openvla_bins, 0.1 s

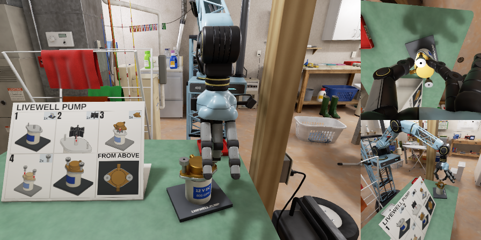R 92 85 557, 1 93 36, -1 36 -93, 31, tips 0 -28 176, 30 124 157, 0 26 178, -30 122 159. Base. Camera 1316, -1 -93 -36

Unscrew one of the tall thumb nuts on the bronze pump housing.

128 128 128 128 158 139 37 128 130 128 128 128 128 128 126 128 128 128 128 128 128 128
